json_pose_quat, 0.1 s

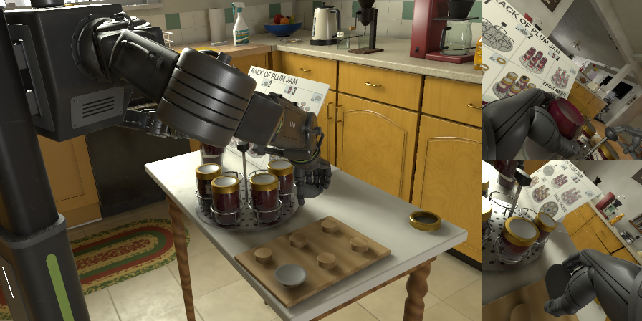R 321 -412 110, 0 0 -100, 97 25 0, 52, tips 13 7 105, 18 73 106, 4 69 105, -11 67 103, -23 68 92. L 416 -52 149, -27 -95 -15, -96 27 -1, 56, tips 12 -4 105, 17 -72 105, 3 -73 106, -11 -74 102, -24 -76 91. Base. Camera -354 -848 532, 68 62 -39, 65 -75 -7
{"right": {"position": [0.321, -0.412, 0.110], "rotation": [0.001, -0.611, -0.792, 0.002], "gripper": 0.052, "thumb": [0.013, 0.007, 0.105], "index": [0.018, 0.073, 0.106], "middle": [0.004, 0.069, 0.105], "ring": [-0.011, 0.067, 0.103], "little": [-0.023, 0.068, 0.092]}, "left": {"position": [0.416, -0.052, 0.149], "rotation": [0.518, 0.455, -0.607, 0.395], "gripper": 0.056, "thumb": [0.012, -0.004, 0.105], "index": [0.017, -0.072, 0.105], "middle": [0.003, -0.073, 0.106], "ring": [-0.011, -0.074, 0.102], "little": [-0.024, -0.076, 0.091]}, "base": [0.000, 0.000, 0.000]}

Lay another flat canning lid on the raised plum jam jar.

{"right": {"position": [0.363, -0.345, 0.144], "rotation": [-0.001, -0.612, -0.791, -0.002], "gripper": 0.050, "thumb": [0.013, 0.009, 0.105]}, "left": {"position": [0.456, -0.063, 0.173], "rotation": [0.577, 0.337, -0.686, 0.288], "gripper": 0.041, "thumb": [0.011, -0.044, 0.099], "index": [0.017, -0.049, 0.103], "middle": [0.003, -0.058, 0.103], "ring": [-0.010, -0.065, 0.102], "little": [-0.023, -0.069, 0.092]}}
